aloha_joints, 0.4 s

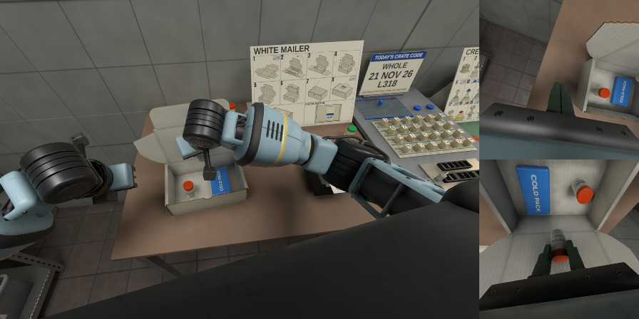R joints 78 14 -65 100 35 -93 56, 539 -8 939, 49 10 -87, -22 97 -1, 28. L joints 71 44 -60 124 45 -94 -116, 477 191 932, 44 -2 -90, -2 -100 2, 0. Torso joints 459. Base. Head -15 52. Camera 154 -20 1369, 60 -16 -79, -26 -97 0
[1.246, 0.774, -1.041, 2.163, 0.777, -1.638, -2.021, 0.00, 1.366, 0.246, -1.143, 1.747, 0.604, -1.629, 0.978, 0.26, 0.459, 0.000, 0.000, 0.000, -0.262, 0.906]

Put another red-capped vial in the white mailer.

[1.246, 0.773, -1.041, 2.163, 0.777, -1.638, -2.021, 0.05, 1.352, 0.073, -1.219, 1.542, 0.519, -1.545, 1.012, 0.17, 0.459, 0.000, 0.000, 0.000, -0.261, 0.906]
